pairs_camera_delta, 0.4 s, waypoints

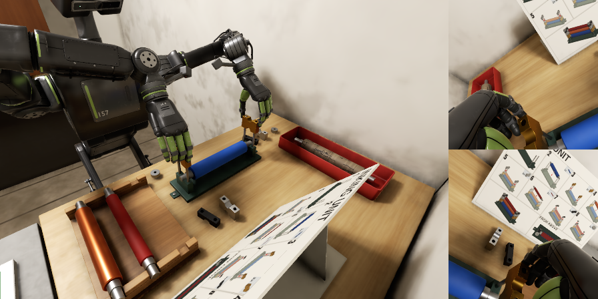R -121 3 579, -2 80 61, 59 50 -63, 49, tips 15 14 124, 21 88 125, 4 69 124, -12 73 122, -27 75 109. L 91 -104 727, -6 81 59, -73 -44 53, 50, tips 16 -12 125, 22 -86 125, 4 -69 124, -13 -72 122, -27 -74 109. Base. Camera 1321, 3 -80 -60

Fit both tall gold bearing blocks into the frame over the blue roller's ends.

R: position x=-2 y=+43 z=+31 grip=-15 thumb thumb_x=+2 thumb_y=+17 thumb_z=-2 index index_x=-1 index_y=-17 index_z=-1 middle middle_x=+0 middle_y=+0 middle_z=+0 ring ring_x=+0 ring_y=+0 ring_z=+0 little little_x=+0 little_y=+0 little_z=+0 | L: position x=-2 y=+43 z=+33 rotation rx=+0.5 ry=-0.3 rz=-0.2 grip=-15 thumb thumb_x=+0 thumb_y=-17 thumb_z=-2 index index_x=-1 index_y=+17 index_z=-1 middle middle_x=+0 middle_y=+0 middle_z=+0 ring ring_x=+0 ring_y=+0 ring_z=+0 little little_x=+0 little_y=+0 little_z=+0 | base forward=+0 left=+0 turn_left=+0.0
